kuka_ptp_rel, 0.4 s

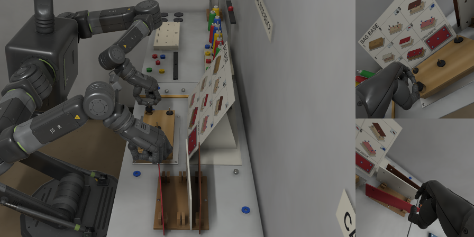R joints 118 91 -84 102 88 -78 11, 448 -501 192, 0 0 -100, 100 0 0, 9, tips 17 30 106, 17 65 108, 6 43 74, -10 40 66, -21 39 59. L joints 107 4 -95 119 57 -99 113, 398 -73 74, 7 0 -100, -100 0 -7, 0, tips 18 -37 106, 19 -53 108, 7 -45 63, -10 -43 56, -22 -42 51. Torso joints 185. Base. Camera 553 -1246 862, -4 81 -58, 100 3 -2

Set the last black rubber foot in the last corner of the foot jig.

R: GRIP(9.3)
L: PTP_REL {A1 -1.68, A2 -0.27, A3 -1.86, A4 0.02, A5 -2.24, A6 0.54, A7 0.92}
L: GRIP(0.4)
